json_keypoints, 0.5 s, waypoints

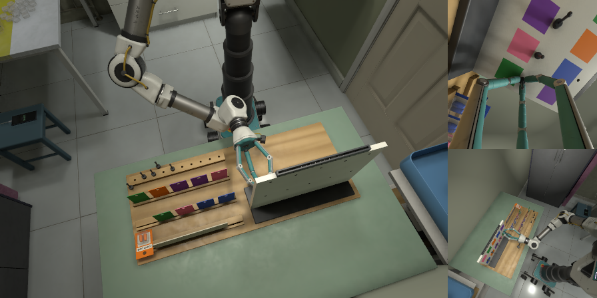R 619 -31 134, 99 16 0, 0 0 100, 10, tips 0 -12 199, 11 6 198, -9 5 198. Base. Camera 851 -149 889, -44 3 -90, 13 99 -4
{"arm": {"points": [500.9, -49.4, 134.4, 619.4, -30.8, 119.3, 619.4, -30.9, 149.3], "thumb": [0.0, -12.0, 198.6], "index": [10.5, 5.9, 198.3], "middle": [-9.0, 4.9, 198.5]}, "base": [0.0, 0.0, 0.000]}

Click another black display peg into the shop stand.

{"arm": {"points": [499.3, -49.5, 134.1, 617.8, -30.8, 114.7, 617.8, -30.9, 153.3], "thumb": [0.0, -15.6, 198.9], "index": [14.1, 7.8, 198.9], "middle": [-12.8, 6.8, 199.2]}, "base": [0.1, 0.3, 0.000]}
